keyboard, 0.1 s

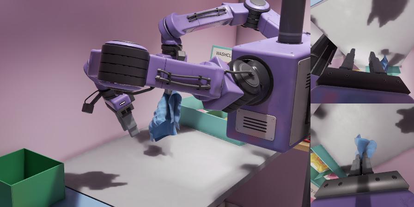R 59 383 1438, 0 100 -1, -88 0 -47, 9. L -64 441 1213, 37 91 22, -45 -3 89, 43. Base. Camera 625, 1 29 96, 100 -2 0

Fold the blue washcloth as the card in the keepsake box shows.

R> d1 r4 e2 x4 L> d2 w4 i1 q2 l2
